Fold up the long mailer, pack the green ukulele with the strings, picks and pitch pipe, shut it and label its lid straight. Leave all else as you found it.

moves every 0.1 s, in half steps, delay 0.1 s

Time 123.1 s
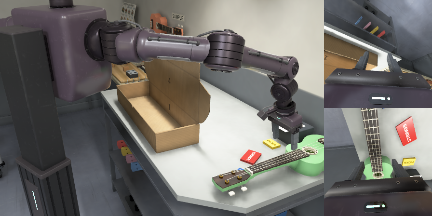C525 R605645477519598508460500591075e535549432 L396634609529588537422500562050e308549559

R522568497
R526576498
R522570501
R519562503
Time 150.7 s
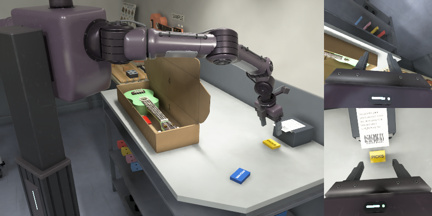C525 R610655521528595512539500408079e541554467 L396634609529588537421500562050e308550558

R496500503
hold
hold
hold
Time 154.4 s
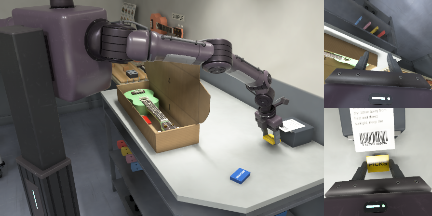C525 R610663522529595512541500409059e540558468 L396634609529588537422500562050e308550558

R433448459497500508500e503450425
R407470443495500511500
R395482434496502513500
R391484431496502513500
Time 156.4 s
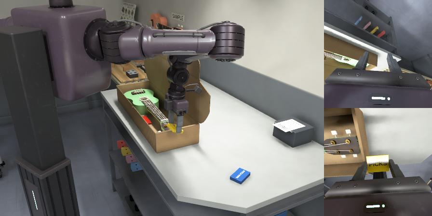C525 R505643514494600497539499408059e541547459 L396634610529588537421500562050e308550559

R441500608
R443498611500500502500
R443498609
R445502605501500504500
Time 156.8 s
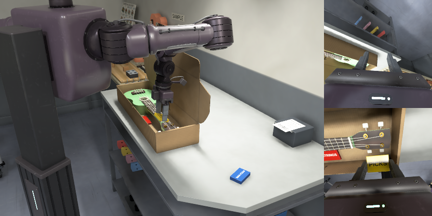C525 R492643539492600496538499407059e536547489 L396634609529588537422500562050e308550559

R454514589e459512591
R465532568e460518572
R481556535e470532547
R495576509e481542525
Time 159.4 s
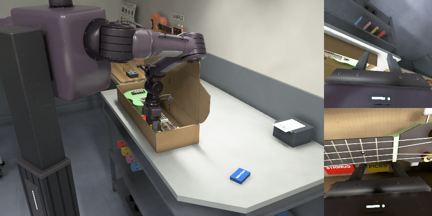C525 R482673558490599496538500407071e524564508 L396634609529588537421500562050e308549559

hold
R501472496
R501440496
R502416498
R501404496
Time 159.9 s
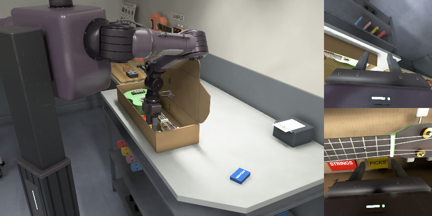C525 R482664557491599496538500407071e526558506 L396634609529588537422500562050e308549559

R505406489500502500500
R511418476500506500518
R526446446500512500500e531466449 Le505500505
R542476415500518498500
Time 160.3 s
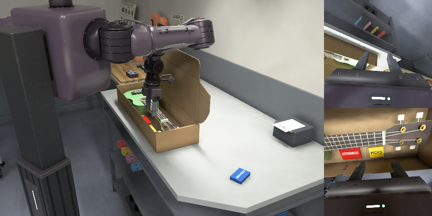C525 R484647555491600497536501407071e530550501 L395634610529588537421500562050e308549559

R550492398500522498500
R551498394500522498500
R552500396500524498500
R552500396498524498500
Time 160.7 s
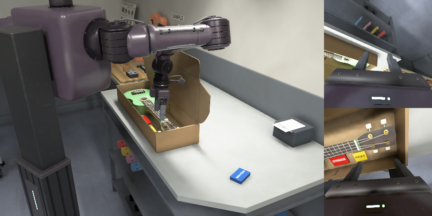C525 R494643535492600499521500402089e539548479 L396634609529588537422500562050e308549559

R551500394498522498500
R551500394500522498500e487498369
R553500393500524498500
R553500393500524498500
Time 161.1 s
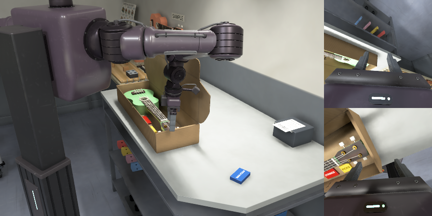C525 R506643512493600500503500400089e540548450 L396634609529588537421500562050e308549559

R558504399500524498500
R564506410500526498500
R576512422500530500500
R586516435500532500500
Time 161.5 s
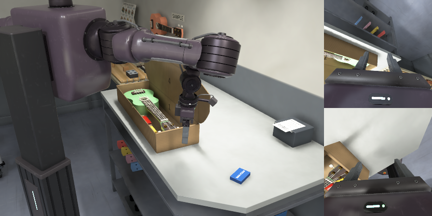C525 R521644488494600502480500402089e525550416 L396634609529588537422500562050e308549559

R595522448500534502500
R603524457500536502500e488506490
R605524457500538502500
R605524458502536502500
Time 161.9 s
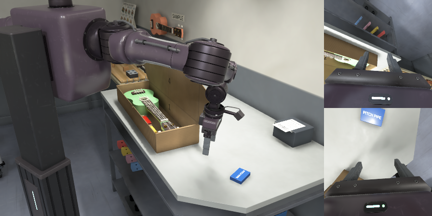C525 R544650477493600504455500411089e522551412 L396634609529588537422500562050e308549559

R603526457502536502500
R595522460502534502500
R557512478500520500500
R517502493
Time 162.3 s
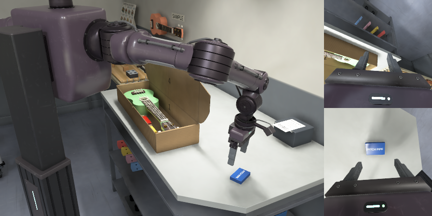C525 R566655468492599507433500425089e526551417 L396634609529588537422500562050e308549559

hold
hold
R498498500
hold
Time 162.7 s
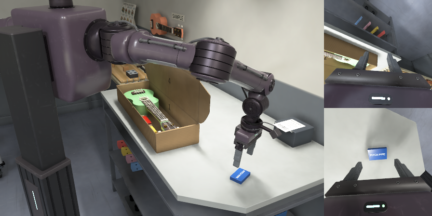C525 R566655468492599507433500426089e526551417 L396634609529588537422500562050e308549559

R498518500500502500500
R494548501
R494564501500502500500
R494564501
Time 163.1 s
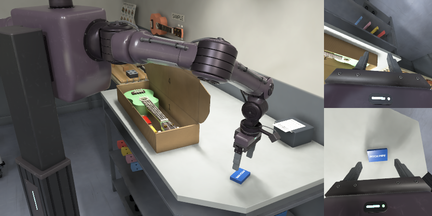C525 R566662468492599507432500427089e528552421 L396634609529588537422500562050e308549559

R496554501
R496538501
R496522501
hold
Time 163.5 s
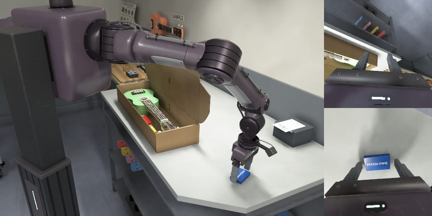C525 R565673469492599507432500427089e531554425 L396634609529588537422500562050e308549559

hold
R498496500500500500478
hold
hold
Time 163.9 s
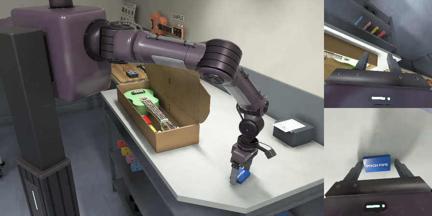C525 R565674469492599507432500427089e531554425 L396634609529588537422500562050e308549559

hold
hold
hold
hold
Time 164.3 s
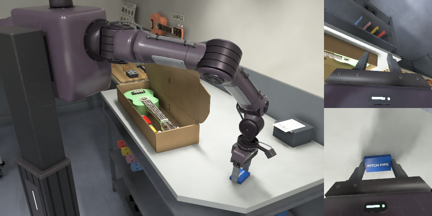C525 R565674469492599507432500427069e531554425 L396634609529588537422500562050e308549559

hold
R500500498500500500497
R500492498
R500462498
R500428498
R492418497500496498500
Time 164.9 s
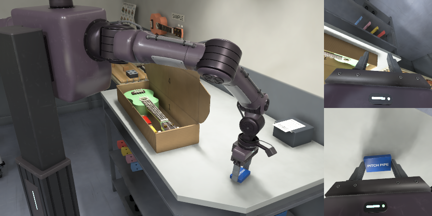C525 R566668469492599507432500427069e529552421 L396634609529588537422500562050e308549559

R478426503500492498500
R446442520500482500500
R414456535500470498500
R397466539497464496500
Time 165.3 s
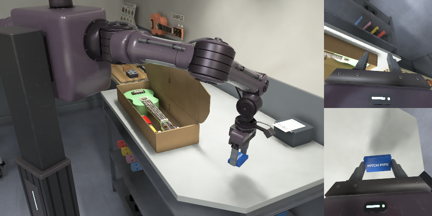C525 R557653471493600506440501420069e523551413 L396634609529588537421500562050e308549559

R389470542498462498500
R389472542498462498500
R391474546498462498500
R399478557500466498500
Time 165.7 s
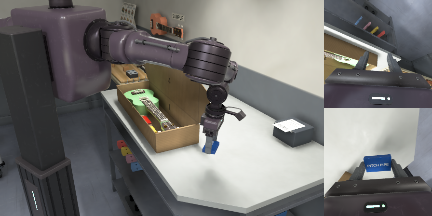C525 R533647481494600502466500406069e523550414 L396634609529588537421500562050e308549559

R411482568500470500500
R425490582500474502500e565496598
R437494594500478502500e566490624
R444496603500480502500
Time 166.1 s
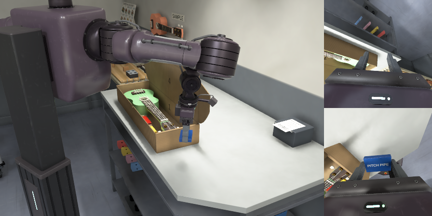C525 R516644495494600501485500401069e532550426 L396634609529588537421500562050e308549559

R445498607500480502500
R443498609500480502500
R445500607500482502500
R445498607500482502500e493498634
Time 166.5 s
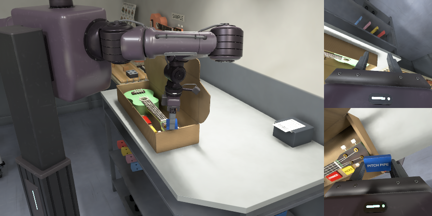C525 R502644522493600499503499400069e541550466 L396634609529588537421500562050e308549559

R447498609500482502500e480500628
R447498609500482502500e468502626
R447498607501482504500e456490617
R447498609502480502500e446478615
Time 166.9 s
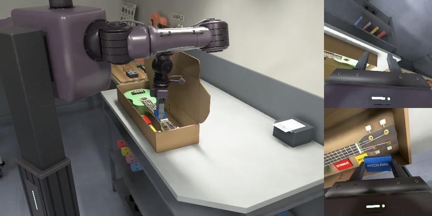C525 R490644546492600497517499401069e534549495 L396634609529588537422500562050e308549559

R449498606502480502500e435486606
R449498606502482502500
R450500602502482502500
R458514585500486502500
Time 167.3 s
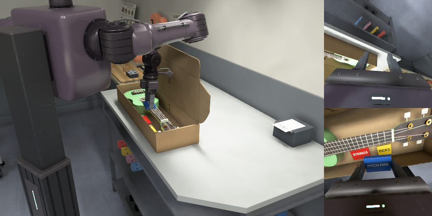C525 R480644568491600497529499404069e522547512 L395634610529588537421500562050e308549559

R469532563500490502500
R485556533502494500500
R497576508
R502584498
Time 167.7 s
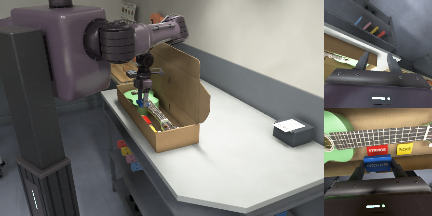C525 R472653583490599495538499407069e507555525 L395634610529588536422500562050e308549559

R503582495
R501562496
R499538496502500500512
R499516496
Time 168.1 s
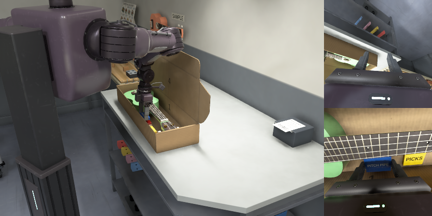C525 R472668583490599496537500407069e504563526 L396634609529588537422500562050e308549559

hold
hold
hold
hold
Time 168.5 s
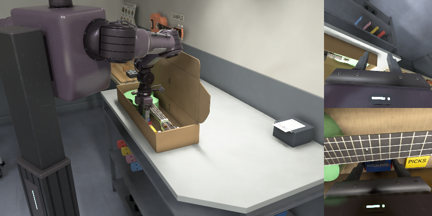C525 R472671583491599496538500407081e504564526 L396634609529588537421500562050e308549559

hold
hold
R502474498
R502448498
R502426498
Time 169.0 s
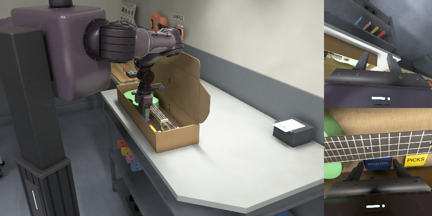C525 R472665583491600497537500407081e506561525 L396634610529588537422500562050e308549559

R499414496
R499406496
R499412496
R502446498
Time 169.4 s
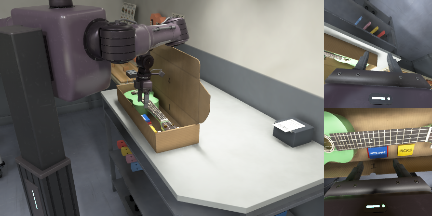C525 R472646583491600497537500407081e510550523 L396634609529588537422500562050e308549559

R502482498
hold
hold
hold
